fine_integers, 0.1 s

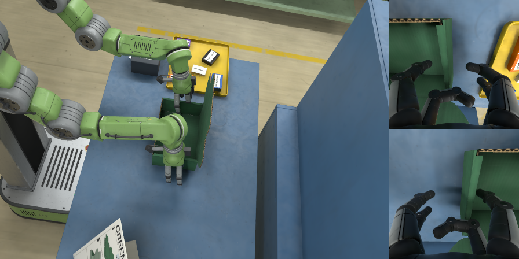R 587 -189 870, 15 0 -99, -4 100 -1, 79, tips 19 -44 147, 18 51 149, -18 -22 94, -18 -57 147. L 584 81 880, 22 -7 -97, 1 100 -7, 63, tips 19 28 138, 18 -51 147, -18 22 98, -18 57 146. Base. Camera 553 -749 2064, 6 52 -85, 98 11 13
58734,-18875,86975,-617,29869,-108,7898,1884,-4437,14715,1842,5062,14906,-1842,-2151,9439,-1842,-5668,14674,58450,8149,88032,94,29125,-1010,6273,1866,2820,13760,1842,-5053,14664,-1842,2189,9759,-1842,5701,14638,0,0,0

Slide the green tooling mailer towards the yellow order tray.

58767,-18878,89672,-625,29867,-148,7711,1884,-4137,14615,1842,5062,14806,-1842,-2551,9439,-1842,-5637,14678,58482,8153,90737,236,29126,-897,6303,1868,2828,13759,1842,-5143,14696,-1842,2202,9759,-1842,5733,14634,-4,-6,-5
